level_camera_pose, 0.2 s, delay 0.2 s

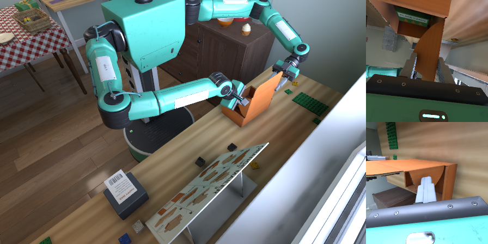R 251 643 636, 62 74 27, -47 62 -63, 0. L 416 652 756, -66 47 -58, 67 2 -75, 43. Base. Camera 804, -2 77 64, 100 2 0
R563661409562574527453562437000 L604663439434547442567502425043 B500500500

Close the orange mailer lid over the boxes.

L602663434434546441567501425022
